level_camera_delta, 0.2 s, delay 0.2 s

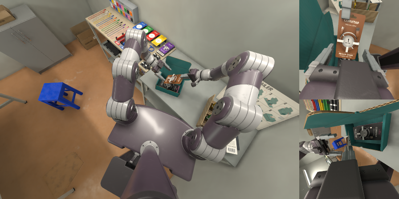R 254 655 443, -59 69 41, 65 71 -27, 0. L 136 684 483, 75 55 -36, -50 13 -86, 94. Base. Camera 895, 0 93 36, 100 0 0

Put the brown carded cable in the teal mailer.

R500500500 L524512492 B500500500
